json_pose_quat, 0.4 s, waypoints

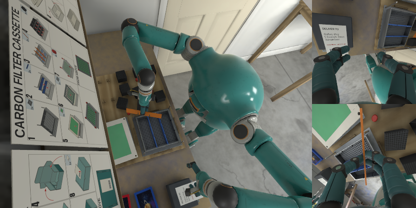R 423 -68 123, 10 25 -96, -58 -77 -26, 0, tips 0 -8 146, 12 8 147, -12 9 146. L 367 297 186, -1 -33 -94, -14 -94 33, 67, tips 0 43 145, 12 -42 147, -12 -42 147. Base. Camera 608 233 1004, -27 -33 -91, -90 42 11
{"right": {"position": [0.423, -0.068, 0.123], "rotation": [0.134, -0.942, 0.308, -0.009], "gripper": 0.000, "thumb": [0.000, -0.008, 0.146], "index": [0.012, 0.008, 0.147], "middle": [-0.012, 0.009, 0.146]}, "left": {"position": [0.367, 0.297, 0.186], "rotation": [0.167, 0.984, -0.068, 0.008], "gripper": 0.067, "thumb": [0.000, 0.043, 0.145], "index": [0.012, -0.042, 0.147], "middle": [-0.012, -0.042, 0.147]}, "base": [0.000, 0.000, 0.000]}

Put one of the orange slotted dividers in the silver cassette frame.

{"right": {"position": [0.383, 0.026, 0.119], "rotation": [0.181, -0.979, 0.094, -0.012], "thumb": [0.000, 0.003, 0.140], "index": [0.012, -0.002, 0.143], "middle": [-0.012, 0.001, 0.143]}, "left": {"position": [0.368, 0.297, 0.186], "thumb": [0.000, 0.042, 0.146]}}
